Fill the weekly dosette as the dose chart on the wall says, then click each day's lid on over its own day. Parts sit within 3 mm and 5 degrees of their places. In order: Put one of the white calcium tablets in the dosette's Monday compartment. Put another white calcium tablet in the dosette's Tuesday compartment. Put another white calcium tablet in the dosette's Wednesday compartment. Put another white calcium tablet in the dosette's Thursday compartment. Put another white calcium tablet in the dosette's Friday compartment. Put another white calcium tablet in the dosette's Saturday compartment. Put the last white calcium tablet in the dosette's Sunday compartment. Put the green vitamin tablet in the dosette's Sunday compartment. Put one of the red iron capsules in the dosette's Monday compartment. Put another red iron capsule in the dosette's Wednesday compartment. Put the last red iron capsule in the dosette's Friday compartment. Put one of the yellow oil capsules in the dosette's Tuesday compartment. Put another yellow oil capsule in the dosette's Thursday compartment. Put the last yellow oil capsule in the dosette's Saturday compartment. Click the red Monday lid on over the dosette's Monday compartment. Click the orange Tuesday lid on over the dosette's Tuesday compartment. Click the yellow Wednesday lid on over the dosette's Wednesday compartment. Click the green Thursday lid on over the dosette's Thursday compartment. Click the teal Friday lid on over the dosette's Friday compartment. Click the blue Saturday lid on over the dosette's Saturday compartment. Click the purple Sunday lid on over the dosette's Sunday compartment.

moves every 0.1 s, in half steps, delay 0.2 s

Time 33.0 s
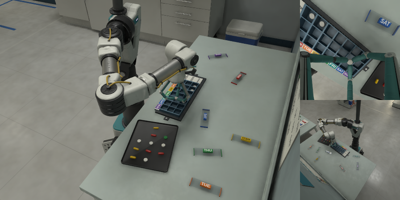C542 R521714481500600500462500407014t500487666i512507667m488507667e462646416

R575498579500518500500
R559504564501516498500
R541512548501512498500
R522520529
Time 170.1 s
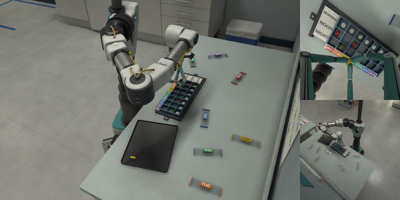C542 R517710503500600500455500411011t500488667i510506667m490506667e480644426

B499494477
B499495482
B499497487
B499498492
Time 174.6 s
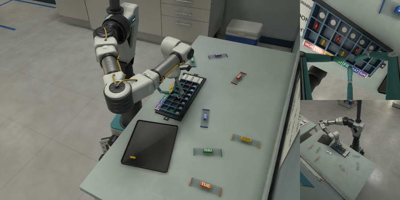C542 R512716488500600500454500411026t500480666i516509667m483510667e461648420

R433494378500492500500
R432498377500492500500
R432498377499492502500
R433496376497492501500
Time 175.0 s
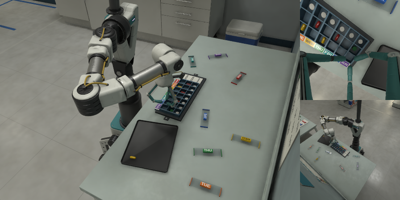C542 R501714467501600500459501409027t500480668i517510668m483510668e428645417

R434496377497492501500
R434498377497492501500
R433498378500492500500e387488542
R433498376500492500500
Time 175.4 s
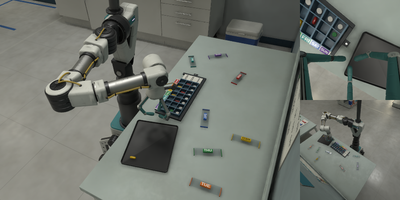C542 R492714450500600500462500408027t500480668i517510668m483510668e411643421

R433496376500492500500
R433498376498492499500
R432498377497490501500
R433498378497490501500e446496532
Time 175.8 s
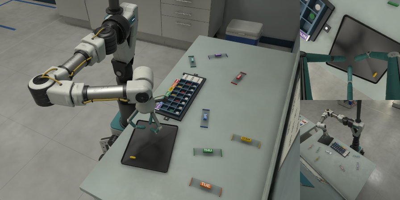C542 R482714431501600501466501406027t500480668i517510668m483510668e394641427

R438502386e460500524
R445508398498492499500
R456518421
R468528443497494501500
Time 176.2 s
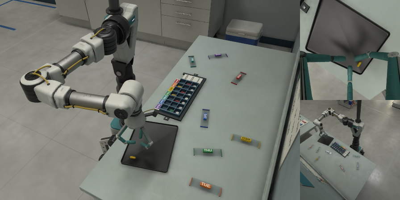C542 R472715412500600500470500405027t500480668i517510668m483510668e386640432

R480532468
R491528485499498502500
R497518498
R499508502
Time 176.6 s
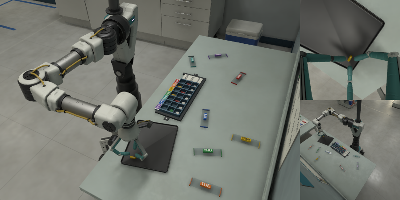C542 R467719402500600500473500404027t500480668i517510668m483510668e383640434

hold
hold
hold
R496512502500502500500
R493528503500504500500
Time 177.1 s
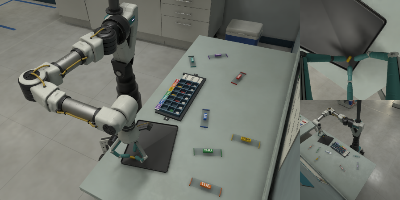C542 R467721402500600500473500404027t500480668i517510668m483510668e383639434

R493536503
R496534502
hold
hold
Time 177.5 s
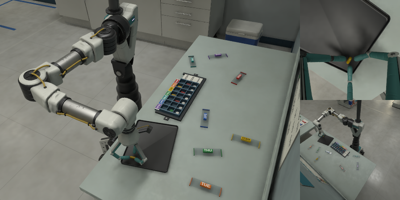C542 R466725402500600500472500404027t500480668i517510668m483510668e383639434

hold
R498500503t500502500i497498500m503499500
Rt500505500i496497500m505498500
Ri496497500m504497500
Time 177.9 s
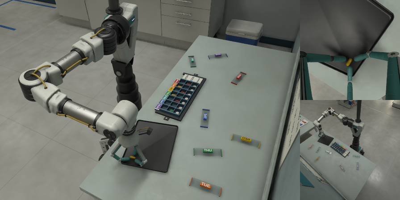C542 R466727402500600500472500404026t500481667i517510668m483510668e384639433

Rt500504501i495497500m504497500
Rt500504501i495498500m504497500
Rt500504501i495498500m505498500
Rt500500499i499499499m501500499
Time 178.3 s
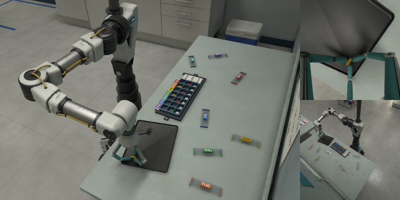C542 R466727402500600500472500404012t500487667i510506668m489506668e384639434

Rt500501499i498498498m503498498
Rm502498498
Rt500503500i498498499
hold
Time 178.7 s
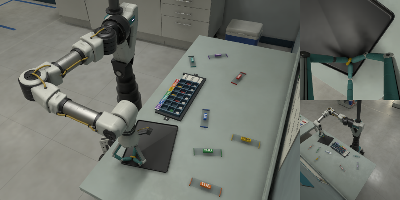C542 R466727402500600500472500404010t500487667i509506667m491506667e384639434

hold
R499488502
R501476506
R510460521498502499500
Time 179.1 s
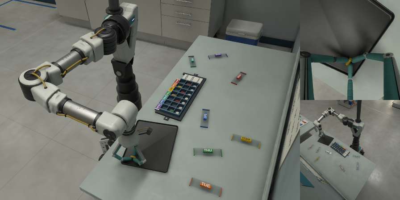C542 R466727402500600500472500404010t500488667i509506667m491506667e384639434

R522446543498504499500e497506501
R537438572500506500500e506506494
R548434595500508500500e518510488
R555448610500508500500t500503498i499497499m500498500
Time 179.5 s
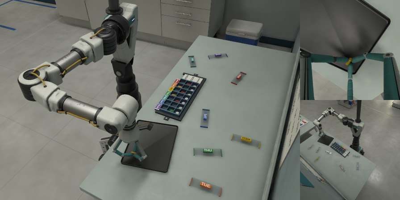C542 R469721407501600499470500405010t500488668i509506667m491506667e383639434

R558468616500510500500
R559484619500510500500
R559494619502510501500
R559496619502508501500
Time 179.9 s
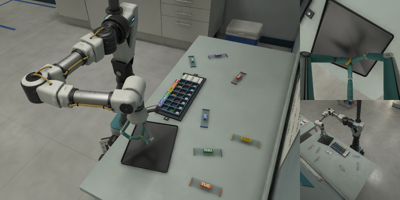C542 R478714424500600499465499406010t500488667i509506667m491506667e389640430

R559498619502508501500
R559498619501508498500
R561498620501510498500
R561498620501510498500
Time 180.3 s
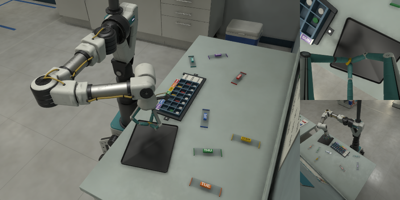C542 R486714439500600499462499408010t500488667i509506667m491506667e397641426

R559498622500510500500
R559498619502508501500
R557496618503508499500e627512480
R554498611503508499500e627508487
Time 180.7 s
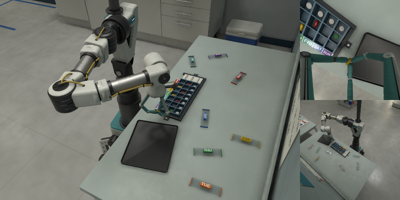C542 R496714457500600499457499410010t500488667i509506667m491506667e414643420

R548498600501508498500
R537506579
R527512558500506500500
R516518534
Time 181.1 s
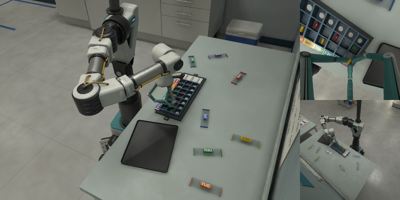C542 R505715475500600500453500412010t500488667i509506667m491506667e439645417

R507520519
R502516508
hold
hold
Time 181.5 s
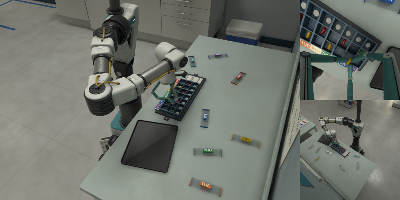C542 R507717479500600500451500413010t500488667i509506667m491506667e445646417

R499500502
hold
hold
R498510503498498499500
R497522505
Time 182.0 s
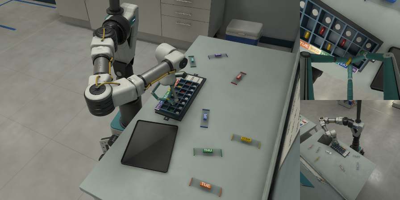C542 R507718479500600500451500413010t500488667i509506667m491506667e445647417

R497530505
R498528503500498500500
hold
Rt500502499i499498500
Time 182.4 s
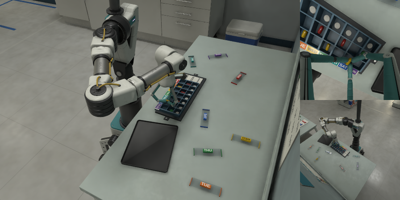C542 R507722479500600499452500412010t500488667i509506667m491506667e445648417

Rt500501499i500499500m500499500
Rt500499500i500500501m499500501
Rt500499500i501501501m499501501
Rt500498500i502501501m498502501
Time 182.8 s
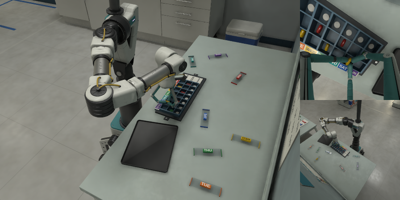C542 R507723479500600500452500412010t500487667i509505667m491505666e445648417

Rt500498500i503502501m497502501
Rt500495500i507504501m493504501
R499502502t500497500i508504502m492504502
Ri508504502m492504502
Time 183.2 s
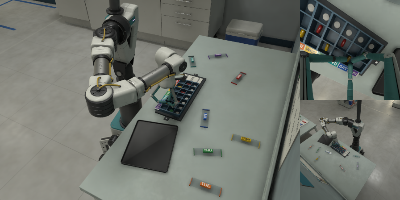C542 R507723479500600500452500412013t500484667i510506666m490506666e445648417

Ri506503502m494503502
R499500502t500496501i507503503m493503503
R499490502i506503503
R499476502t500496501m494503503
